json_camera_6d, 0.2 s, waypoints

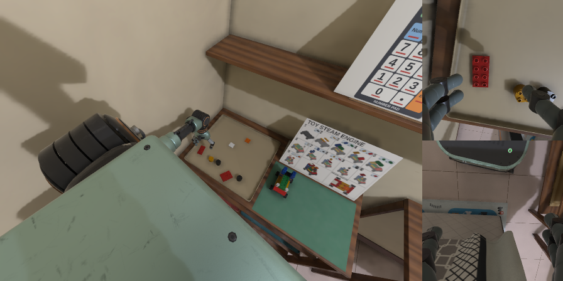R 275 777 678, 0 56 83, 48 -72 49, 126, tips 0 -75 146, 12 74 147, -12 74 147. L -44 28 951, 3 57 82, 92 30 -24, 76, tips 0 47 145, 12 -46 146, -12 -46 147. Base. Head 44 56. Camera 1685, 0 -56 -83
{"right": {"position": [0.275, 0.777, 0.678], "rotation": [-0.875, -0.399, 0.276, 0.485, -0.724, 0.490], "gripper": 0.126, "thumb": [0.000, -0.075, 0.146], "index": [0.012, 0.074, 0.147], "middle": [-0.012, 0.074, 0.147]}, "left": {"position": [-0.044, 0.028, 0.951], "rotation": [0.384, -0.763, 0.520, 0.923, 0.298, -0.244], "gripper": 0.076, "thumb": [0.000, 0.047, 0.145], "index": [0.012, -0.046, 0.146], "middle": [-0.012, -0.046, 0.147]}, "base": [0.000, 0.000, 0.000], "head": [0.766, 0.975]}

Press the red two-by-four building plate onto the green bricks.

{"right": {"position": [0.275, 0.777, 0.678], "rotation": [-0.875, -0.398, 0.276, 0.485, -0.725, 0.490], "gripper": 0.126, "thumb": [0.000, -0.075, 0.146], "index": [0.012, 0.074, 0.147], "middle": [-0.012, 0.074, 0.147]}, "left": {"position": [-0.045, 0.033, 0.959], "rotation": [0.384, -0.763, 0.520, 0.923, 0.298, -0.244], "gripper": 0.076, "thumb": [0.000, 0.047, 0.145], "index": [0.012, -0.046, 0.146], "middle": [-0.012, -0.046, 0.147]}, "base": [0.000, 0.000, 0.000], "head": [0.764, 0.975]}
